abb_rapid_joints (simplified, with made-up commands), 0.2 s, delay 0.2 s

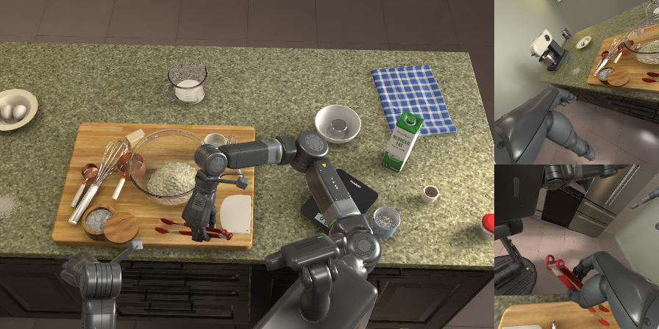R joints 98 30 -73 94 123 -82 -34, 391 -22 1072, -13 -2 -99, -27 96 2, 19, tips 16 28 125, 24 62 126, 6 64 125, -10 43 57, -22 42 51. L joints 146 60 -103 103 -82 89 -137, 441 292 1221, 0 0 -100, -100 0 0, 96, tips 15 12 123, 21 -106 124, 4 -106 125, -13 -107 122, -28 -104 102. Torso joints 260. Camera -144 414 2430, 37 -41 -83, -74 -67 0
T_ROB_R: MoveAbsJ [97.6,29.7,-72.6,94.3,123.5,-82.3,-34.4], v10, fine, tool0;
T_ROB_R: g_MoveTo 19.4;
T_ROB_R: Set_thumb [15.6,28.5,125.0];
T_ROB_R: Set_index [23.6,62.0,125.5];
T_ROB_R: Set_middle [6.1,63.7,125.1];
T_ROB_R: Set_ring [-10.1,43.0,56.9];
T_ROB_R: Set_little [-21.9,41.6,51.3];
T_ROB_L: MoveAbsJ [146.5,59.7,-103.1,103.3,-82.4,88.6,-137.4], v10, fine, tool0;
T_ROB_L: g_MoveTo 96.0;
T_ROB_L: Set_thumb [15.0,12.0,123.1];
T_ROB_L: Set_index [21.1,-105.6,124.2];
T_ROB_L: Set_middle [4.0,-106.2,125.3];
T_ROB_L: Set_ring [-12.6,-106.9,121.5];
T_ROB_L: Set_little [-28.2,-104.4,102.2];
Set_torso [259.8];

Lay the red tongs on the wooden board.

T_ROB_R: MoveAbsJ [92.6,35.7,-71.8,99.5,119.3,-80.9,-54.2], v150, fine, tool0;
T_ROB_R: g_MoveTo 4.5;
T_ROB_R: Set_thumb [16.4,36.5,123.2];
T_ROB_R: Set_index [23.0,56.8,123.9];
T_ROB_R: Set_middle [6.0,60.9,124.1];
T_ROB_R: Set_ring [-10.2,43.1,56.9];
T_ROB_R: Set_little [-21.5,41.6,51.4];
T_ROB_L: MoveAbsJ [146.6,59.7,-103.1,103.2,-82.3,88.7,-137.4], v10, fine, tool0;
Set_torso [258.9];
